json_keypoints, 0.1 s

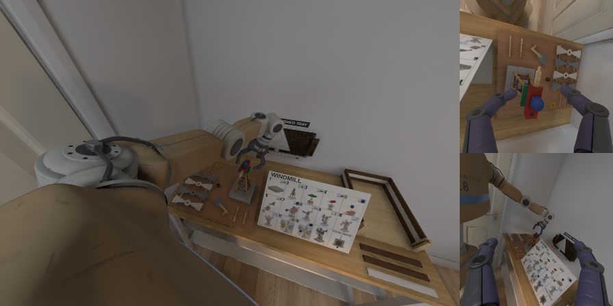R 383 -261 546, 5 100 -7, 96 -3 30, 126, tips 0 -74 146, 0 74 147. L 481 391 285, -32 20 -93, -58 73 36, 72, tips 0 49 146, 0 -39 141. Base. Head 48 41. Camera 74 61 813, 50 56 -66, 74 -67 0
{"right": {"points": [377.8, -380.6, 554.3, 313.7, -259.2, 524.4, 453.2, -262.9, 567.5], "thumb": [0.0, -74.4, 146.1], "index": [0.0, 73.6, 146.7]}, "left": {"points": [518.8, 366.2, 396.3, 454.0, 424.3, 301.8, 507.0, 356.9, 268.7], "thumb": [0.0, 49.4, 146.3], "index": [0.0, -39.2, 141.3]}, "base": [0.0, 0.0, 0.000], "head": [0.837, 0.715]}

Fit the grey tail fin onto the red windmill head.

{"right": {"points": [377.6, -381.1, 554.2, 313.5, -259.7, 524.4, 453.1, -263.4, 567.5]}, "left": {"points": [493.4, 327.9, 354.3, 422.5, 383.9, 266.9, 473.6, 342.6, 231.1], "thumb": [0.0, 41.4, 141.3], "index": [0.0, -28.2, 130.3]}}
